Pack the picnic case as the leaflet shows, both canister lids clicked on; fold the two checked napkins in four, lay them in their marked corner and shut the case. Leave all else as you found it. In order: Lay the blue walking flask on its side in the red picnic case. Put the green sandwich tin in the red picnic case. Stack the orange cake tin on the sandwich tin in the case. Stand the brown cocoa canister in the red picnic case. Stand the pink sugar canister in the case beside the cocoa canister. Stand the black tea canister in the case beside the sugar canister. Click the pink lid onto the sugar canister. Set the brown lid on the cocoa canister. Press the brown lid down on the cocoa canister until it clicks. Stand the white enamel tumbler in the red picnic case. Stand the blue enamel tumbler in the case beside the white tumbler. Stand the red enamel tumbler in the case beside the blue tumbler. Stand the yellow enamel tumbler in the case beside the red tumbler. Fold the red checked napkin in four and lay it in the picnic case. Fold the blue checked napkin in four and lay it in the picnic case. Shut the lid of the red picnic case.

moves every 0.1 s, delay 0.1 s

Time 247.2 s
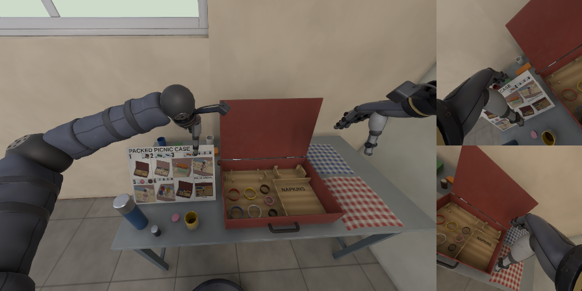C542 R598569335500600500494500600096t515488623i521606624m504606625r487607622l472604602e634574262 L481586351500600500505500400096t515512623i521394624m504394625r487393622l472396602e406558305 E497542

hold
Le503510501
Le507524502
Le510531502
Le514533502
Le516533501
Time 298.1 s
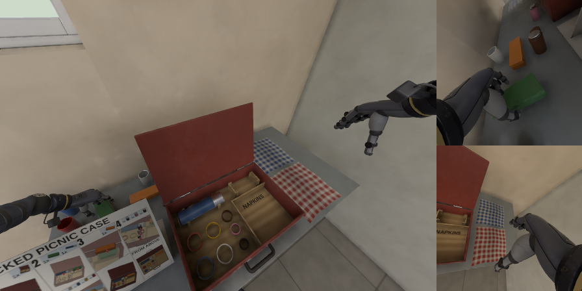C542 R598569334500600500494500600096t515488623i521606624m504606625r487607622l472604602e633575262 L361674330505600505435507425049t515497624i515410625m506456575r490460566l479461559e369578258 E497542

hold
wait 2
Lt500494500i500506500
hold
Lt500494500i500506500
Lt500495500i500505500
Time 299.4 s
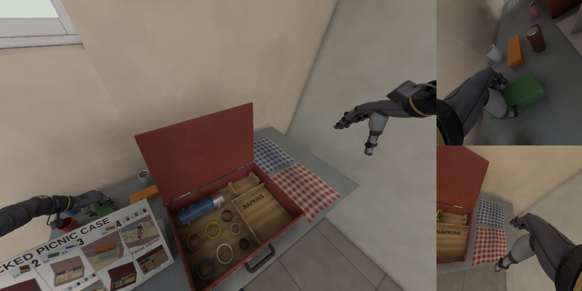C542 R598569334500600500494500600096t515488623i521606624m504606625r487607622l472604602e633575262 L361676330505600505435507425035t515489624i515421625m506456575r490460566l479461559e370581259 E497542

Lt501477497i502520496m500500497r500500497
Lt501476496i502523495m500500497r500500497l501499497
Lm500500497r500500497
Lm500500497r500500497l500500498
Lm500500497r500500497l500500498
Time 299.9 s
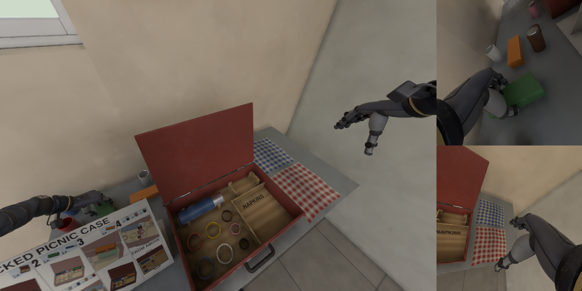C542 R598569334500600500494500600096t515488623i521606624m504606625r487607622l472604602e633575262 L361676330504600505435507425033t515487624i514422625m506456569r490460561l479460555e370581259 E497542

L500494499
L500483499m500500497r500499497l500499498e493491490
L500468500e490484481
L502455499500499500500m500500497l500499498e487479475
L503460499m500499498r499499499e490482479
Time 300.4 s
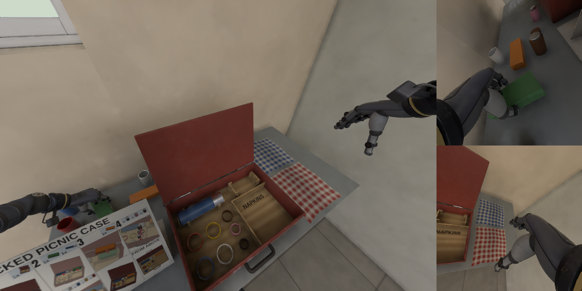C542 R599569334500600500494500600096t515488623i521606624m504606625r487607622l472604602e634575262 L362668330504600505435507425033t515487624i514422625m506456565r491459558l479459552e366575251 E497542

L502479499
L501495500
Lm500500499r500499499l500499500
hold
hold
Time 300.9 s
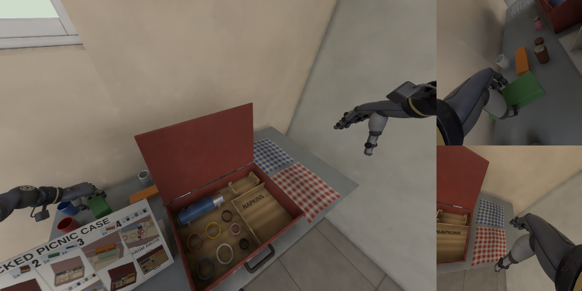C542 R598569334500600500494500600096t515488623i521606624m504606625r487607622l472604602e634575262 L362660330504600505435506424033t515487624i514422625m506455563r490458556l478458551e365572249 E497542

L509479498500497500500
L518461497499493500500
L524454496498491500500
L528457495497490500500
L530458496498489500500
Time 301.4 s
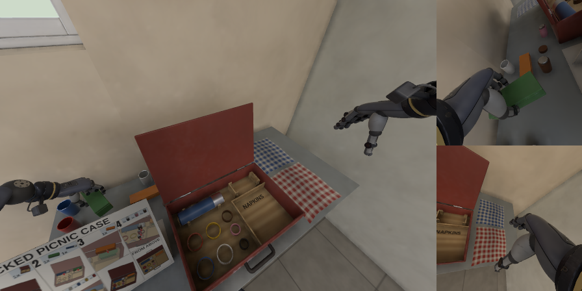C542 R598569335500600500494500600096t515488623i521606624m504606625r487607622l472604602e633575262 L370645329504600503443505418033t515487624i514422625m506455562r490458556l478458551e362562238 E497542

L530459496498488500500
L530460496497488500500
L531460496497489500500
L533461495497489500500
L534463495497488500500
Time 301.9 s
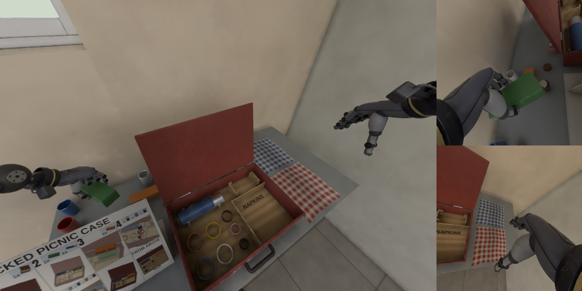C542 R598569334500600500494500600096t515488623i521606624m504606625r487607622l472604602e634575262 L386624327502600499461500408033t515487624i514422625m506455562r490458556l478458551e362557229 E497542

L537466495496488501500
L540470495496487501500
L543474495496487501500
L545479495496488502500
L547483495495488503500
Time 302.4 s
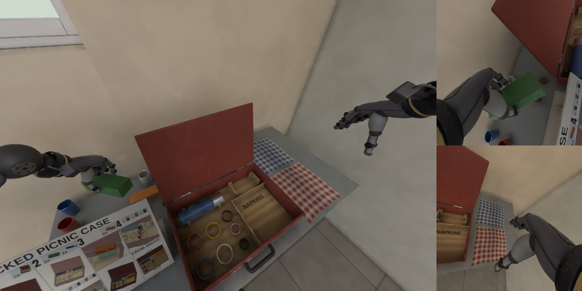C542 R598569335500600500494500600096t515488623i521606624m504606625r487607622l472604602e633575262 L407607324501600493483494402033t515487624i514422625m506455562r490458556l478458551e362558235 E497542

L549487495495488503500e505506547
L549490496496488503500e510502554
L550492497496488503500e515503559
L550495498497488502500
L550499501498488502500
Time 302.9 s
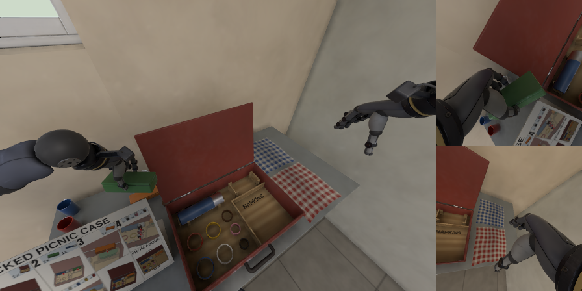C542 R598569334500600500494500600096t515488623i521606624m504606625r487607622l472604602e634574262 L433601321497599486506486401033t515487624i514422625m506455562r490458556l478458551e369560265 E497542

L550503504499487502500
L549506507500487502500
L548510510502487502500e546499553
L547514512504487501500e548487546
L545516513505487501500e549479541
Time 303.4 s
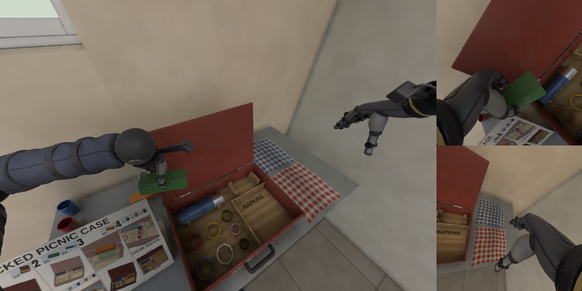C542 R598569334500600500494500600096t515488623i521606624m504606625r487607622l472604602e633575262 L460605325497599486530488405033t515487624i514422625m506455562r490458556l478458551e392560295 E497542

L543517514505486501500e552476535
L543517515506486501500e555475530
L543518516506487501500t500477496i503523496r500499499e556487525
L543518516506487501500e556509521
Re499499500 L543517516506487501500e555518516
